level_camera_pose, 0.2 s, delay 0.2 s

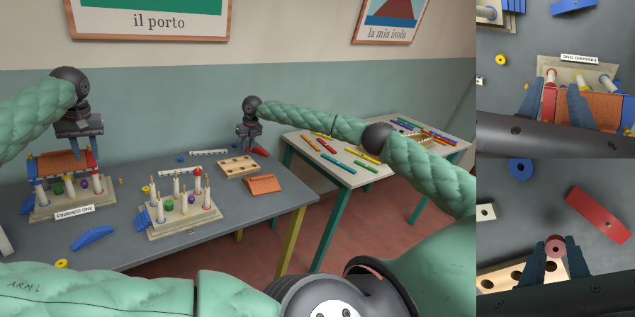R 98 607 1066, 0 100 0, 92 0 38, 26. L -399 440 653, 0 100 0, -92 0 -38, 32. Camera 651, 5 53 85, 100 -9 0
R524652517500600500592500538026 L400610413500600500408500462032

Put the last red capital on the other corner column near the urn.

R518635499500600500592500538017
